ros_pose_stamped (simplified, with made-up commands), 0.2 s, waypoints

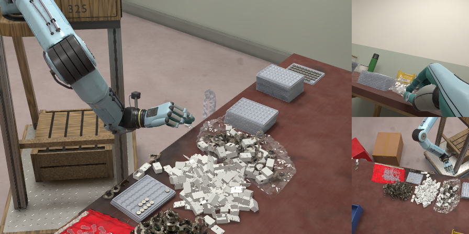R 463 435 23, 9 90 -44, 38 38 85, 0, tips 16 46 123, 16 59 125, 7 44 67, -10 42 59, -21 41 53. Camera 1724 239 901, -82 10 -56, 11 99 1
pose: {position: {x: 0.4628, y: 0.4352, z: 0.0233}, orientation: {x: -0.186, y: -0.827, z: -0.526, w: 0.066}}
gripper: {position: 0.0000}
thumb: {thumb_x: 0.0157, thumb_y: 0.0458, thumb_z: 0.1228}
index: {index_x: 0.0158, index_y: 0.0585, index_z: 0.1246}
middle: {middle_x: 0.0068, middle_y: 0.0439, middle_z: 0.0666}
ring: {ring_x: -0.0100, ring_y: 0.0418, ring_z: 0.0589}
little: {little_x: -0.0214, little_y: 0.0407, little_z: 0.0534}

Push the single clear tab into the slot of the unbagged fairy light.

pose: {position: {x: 0.4728, y: 0.4327, z: 0.0387}, orientation: {x: -0.227, y: -0.843, z: -0.486, w: 0.042}}
gripper: {position: 0.0001}
thumb: {thumb_x: 0.0158, thumb_y: 0.0467, thumb_z: 0.1228}
index: {index_x: 0.0162, index_y: 0.0553, index_z: 0.1240}
middle: {middle_x: 0.0067, middle_y: 0.0439, middle_z: 0.0668}
ring: {ring_x: -0.0103, ring_y: 0.0419, ring_z: 0.0581}
little: {little_x: -0.0210, little_y: 0.0408, little_z: 0.0530}
